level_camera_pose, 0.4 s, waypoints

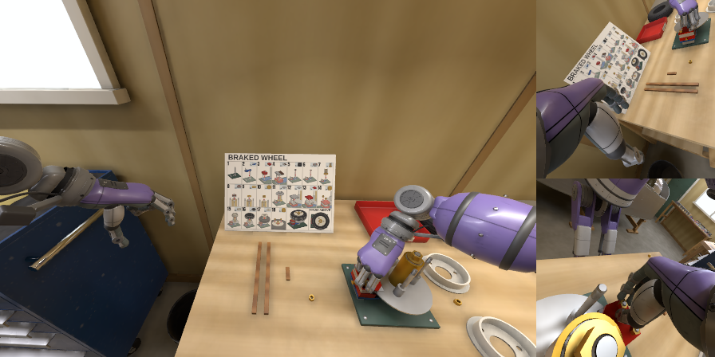R 254 460 238, -1 100 1, -82 0 -58, 14, tips 15 32 124, 24 61 125, 5 61 125, -10 42 56. L -263 306 268, 0 100 0, -72 0 -69, 75, tips 15 -2 125, 24 -92 126, 7 -92 126, -10 -40 66. Base. Head 1 33. Camera 1373, 0 54 84, 100 0 0
R564615309499600501418500442014t500500500i500500500m500500500r500500500 L434576317500600500428500431075t500500500i500500500m500500500r500500500 B500500500 E500500

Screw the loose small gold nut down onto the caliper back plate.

R563615310500600500496500400013i500499500r500499500 L434577317500600500428500431074r500500499 E501499
